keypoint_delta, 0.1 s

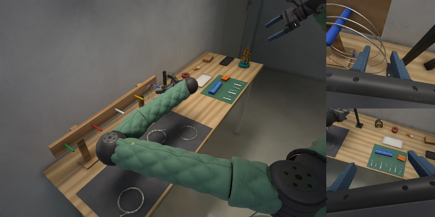R 515 341 1009, -68 66 32, 21 -25 95, 110. L -43 628 957, -72 44 53, 60 0 80, 44. Base. Camera 763, -3 62 78, 100 5 0

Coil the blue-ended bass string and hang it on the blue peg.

R500500500 L524493482499500500499500500 B500500500
